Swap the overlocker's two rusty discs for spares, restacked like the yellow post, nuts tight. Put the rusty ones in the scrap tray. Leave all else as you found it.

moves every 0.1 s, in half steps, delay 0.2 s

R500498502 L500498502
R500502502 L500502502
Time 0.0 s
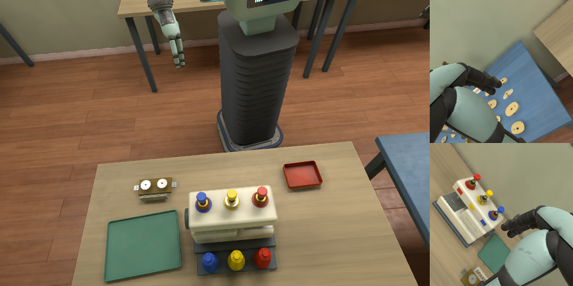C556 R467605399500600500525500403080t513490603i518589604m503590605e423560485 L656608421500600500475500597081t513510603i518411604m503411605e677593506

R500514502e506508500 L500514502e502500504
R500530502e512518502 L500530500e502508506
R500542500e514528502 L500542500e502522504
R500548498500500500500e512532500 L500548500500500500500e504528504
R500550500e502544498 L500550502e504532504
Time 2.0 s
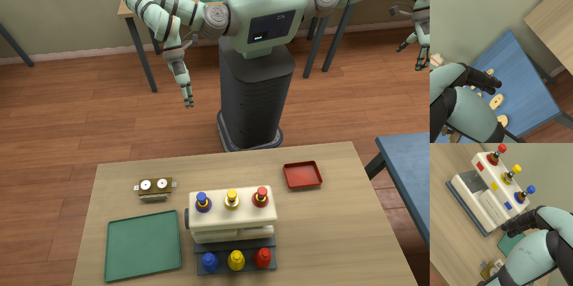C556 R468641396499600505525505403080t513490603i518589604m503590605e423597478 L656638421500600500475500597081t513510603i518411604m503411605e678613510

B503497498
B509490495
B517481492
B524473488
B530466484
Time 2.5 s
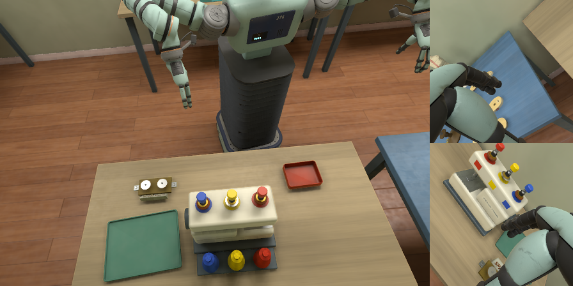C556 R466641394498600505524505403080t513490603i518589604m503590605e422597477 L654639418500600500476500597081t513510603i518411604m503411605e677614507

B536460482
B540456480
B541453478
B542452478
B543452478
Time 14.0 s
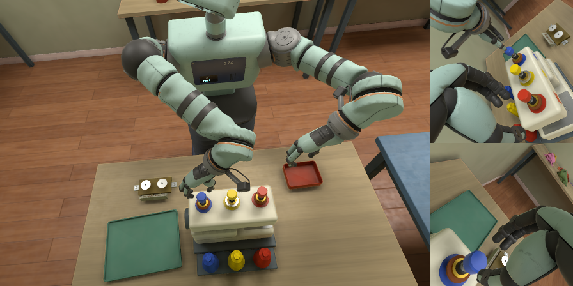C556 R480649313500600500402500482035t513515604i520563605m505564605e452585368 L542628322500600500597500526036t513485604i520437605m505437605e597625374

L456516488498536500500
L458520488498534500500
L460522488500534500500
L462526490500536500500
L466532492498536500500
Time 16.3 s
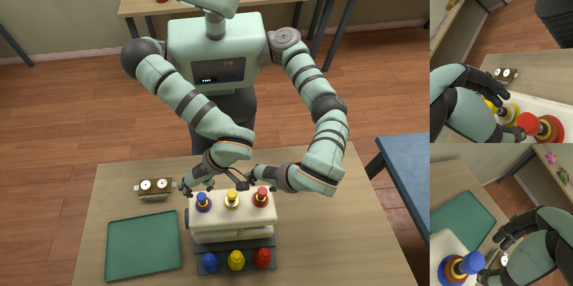C556 R480648313500600500402500482035t513515604i520563605m505564605e452584369 L522648315500600500587500451036t513485604i520437605m505437605e571630362

R502520500 L502520500
R502526498 L504524500
R502526500 L502524500
R500522502 L500522502
R498518504 L500520504
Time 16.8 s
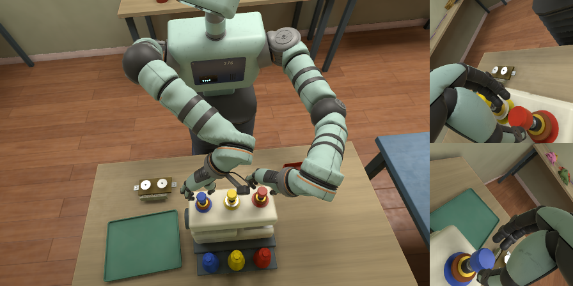C556 R481654312500600500402500482035t513515604i520563605m505564605e453587367 L523654315499600500587500451036t513485604i520437605m505437605e571634362

R498510504 L498510504
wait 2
Rt500502500i500498500m500498500 Lt500498500i500502500m500502500
Rt500505500i500495500m500495500 Lt500495500i500505500m500505500
hold
Rt500504500i500495500m500495500 Lt500495500i500505500m500505500
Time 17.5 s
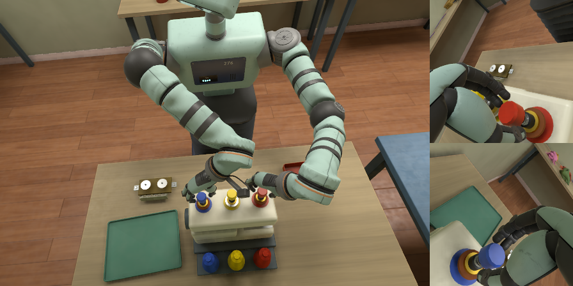C556 R481657312500600500402500482035t513515604i520563605m505563605e453588366 L523657315500600500587500451036t513485604i520437605m505437605e571636362

Rt500504500i500495500m500495500 Lt500496500i500505500m500505500
Rt500504500i500495500m500495500 Lt500496500i500505500m500505500
Rt500504500i501500500m500495500 L500498504t500496500i501500500m501500500
Rt500503499i500497499m500499499 Lt500493499i500503499m500503499
Rt501512497i499493498m500495498 Lt501484496i499507498m500507497
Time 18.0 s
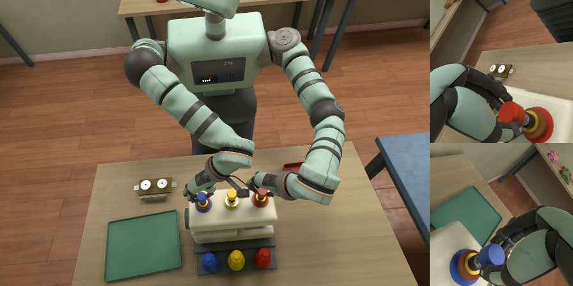C556 R481657312500600500402500482022t513521605i520557606m505556606e453588366 L523657315500600500587500451023t513479605i520444606m505444606e571636362

Rt501517495i498490498m500493497 Lt502477491i498512496m499512495
Rt501516495 Lt502478492
Rt502516495i499490497m499491497 Lt502478491i498513496m499513495
R500496502498496500500 L498496502500496498500t502478492
R498496502500466500500 L498496502500466498500e514524506
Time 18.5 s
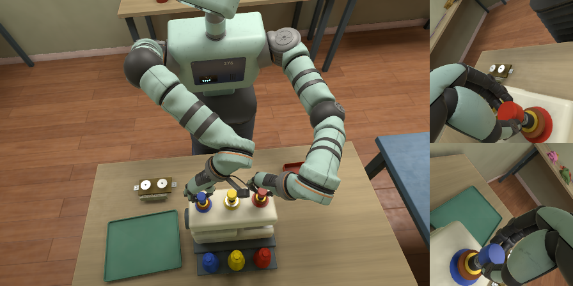C556 R481657312500600500402500482020t513523604i520556606m505556605e453588366 L523657315499600500587500451019t513476604i520445605m505444605e571636362

R498496502500432500500t502517495i498489497 L500496502500432500500
R500498502500408500500t502519494m500491497 L500496502500408500500
R500498502500396500500t502521493i498488496m500490496 L500498502500396500500
R500496502500392498500t502523492i498486496 L500496502500392500500e556522530
R500496502500392498500m500489495 L500496502500390500500
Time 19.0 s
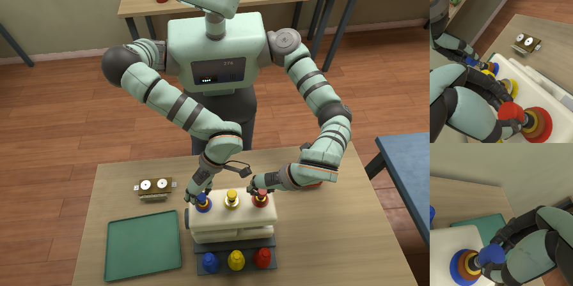C556 R480657312499600500426500432019t513524604i520556605m505555605e441586366 L523657315501600500600499504019t514477604i520446605m505445605e580643366

R500498502500392500500t503522492e390550498 L500498502498390500500
R500498502500392500500 L502496502498392500500e516474504
R500498502500392500500 L502496502500392502500
R502498502502390500500 L502496502500390502500
R502498502502390500500 L502496502500390500500
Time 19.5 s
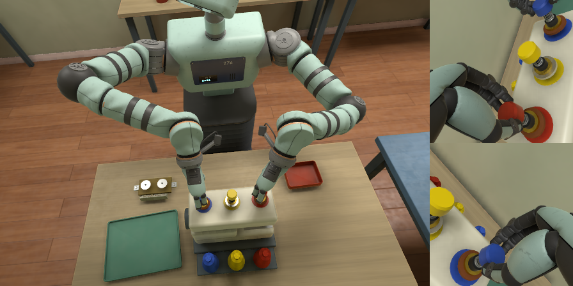C556 R480657312500600500531500405019t512524604i519556606m505555605e406600366 L522657315500600500538500593019t514477604i520446605m505445605e592639371

R502498502500390500500 L502496502500390500500
R502496502500390500500 L500496502500390502500
R502496504500392500500 L500498504500392500500t500477491i498511497m500511496
R502498504500398498500 L500498504500400500500e414400492
R502496504500406500500 L500498504500408500500e404388506
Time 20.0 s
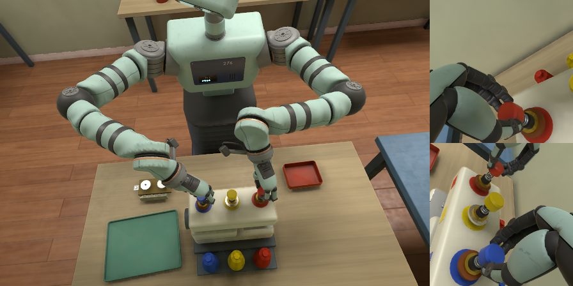C556 R480657312499600501595501469019t513523604i519555606m505555605e400613364 L522657315500600501447500585019t514477604i520446605m505445605e581622366

R504496504498410500500e578534466 L502500506502412500500e380382524
R502496504498414500500e590540468 L504500506502412500500e358400536
R502496506498432500500e584532476 L502496504498428500500e378446532
R502496506498466502500 L502496502496466500500
L502496504498492502500
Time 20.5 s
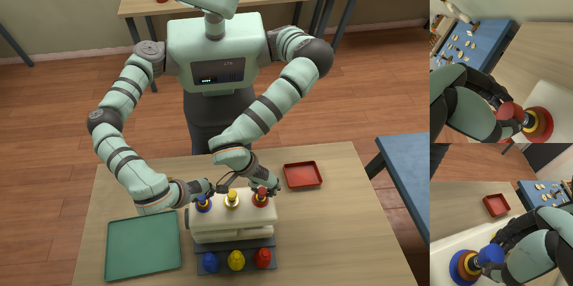C556 R480657312501600500586499552019t513524604i519556606m505555605e417625355 L522657315501600501401500515019t514477604i520446605m505445605e551591370

hold
R502496504500500502500
L502496504
hold
R500496504t501513496i499492498m500494498 L500496504t500487496i499506498m500507497
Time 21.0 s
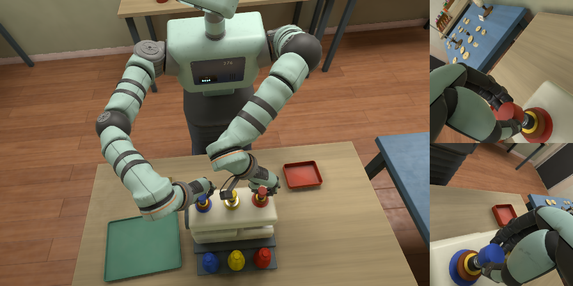C556 R480657312501600500580499559019t513523604i519555606m505554605e422627354 L522657314500600500400500506019t513477604i520446605m505445605e544588372

R498496504t500501500i500499500m500499500 L498496504t500499500i500501500m500501500
R496498504t500499500i500501500m500501500e506512498 L496496504500502500500t500501500i500499500m500499500
R496498504500502500500t500499500i500502500m500502500e508516496 Lt500501500i500499500m500499500
R498498502500506500500t500498500i500502500e506512498 L498498504500504500500t500502500i500498500m500498500
R498496502500510500500t500498500i500502500m500502500 L498498504500510500500t500503500i500498500m500498500
R498498504500524500500t500495500i500506500m500506500 L498496504500526500500t500505500i499494500m500495500
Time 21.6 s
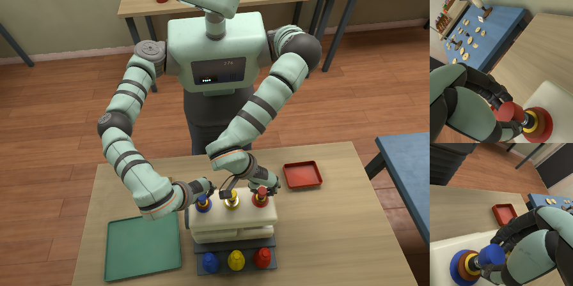C556 R480657312500600500581500558023t513521604i520558606m505557605e422628354 L522657315500600500400500507023t513479604i520443606m505442606e543589372

R500498504500552500500i500505499m500506499 L502498502500550500500i499495499m500495499
R500496504498578502500i500503499m501506499 L502498502500576502500
R502496504498596500500m501501500 L502496504500596502500i500499500m500499500
R504496504500606498500i500499500 L504496504500606502500
R504496502500608498500 L504498502500608502500
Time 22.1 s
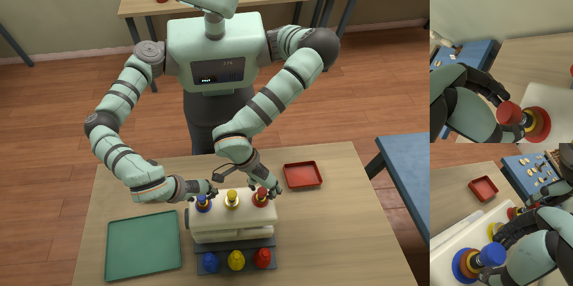C556 R480657312499600500600501504034t512517604i520563605m505564605e407630358 L522657315500600501421500561034t513483604i519437605m505437605e559587373

R502496502500608500500 L504498502500608502500m500501500e608542510
R502496502500608500500 L504498500500608500500
R502496502498610498500 L504498500500610502500
R502496502498610498500 L504498502500608502500
R504496502500610500500 L504498502500608502500
